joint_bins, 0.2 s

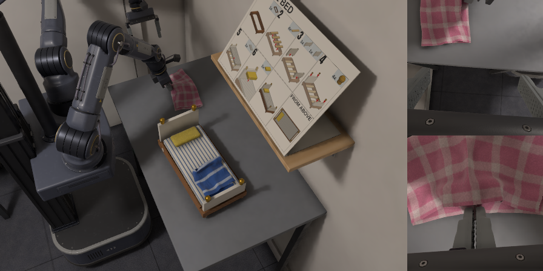R joints -51 60 -19 91 -19 32 55, 475 89 804, 28 -1 -96, -1 -100 0, 2. L joints 67 47 80 93 -40 78 -72, 451 282 935, 0 -47 -88, -100 -1 0, 110. Torso joints 460. Base. Camera 138 -1022 2019, 25 54 -81, 91 -40 1

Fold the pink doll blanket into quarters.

125 127 125 131 126 123 131 10 128 128 128 128 128 128 128 255 128 128 128 128
